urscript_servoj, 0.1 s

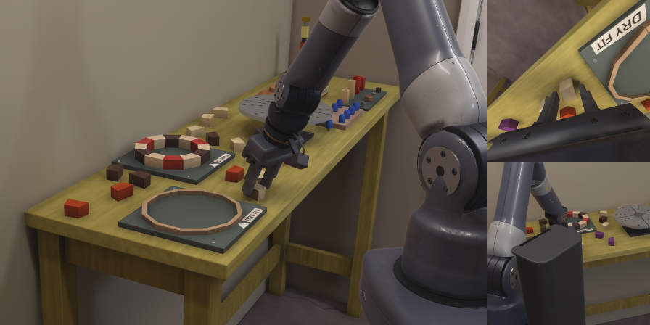R joints 71 43 102 19 14 -29, 234 -450 27, 20 -34 -92, 86 51 0, 40. Torso joints 541. Base. Camera 563 785 552, -22 -91 -35, -98 22 5
servoj([1.2359, 0.7470, 1.7753, 0.3282, 0.2370, -0.5104])
rq_move(162)
set_torso([0.541])
set_base([0.000, 0.000, 0.0000])

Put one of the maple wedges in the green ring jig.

servoj([1.2342, 0.7461, 1.7751, 0.3247, 0.2384, -0.5055])
rq_move(206)
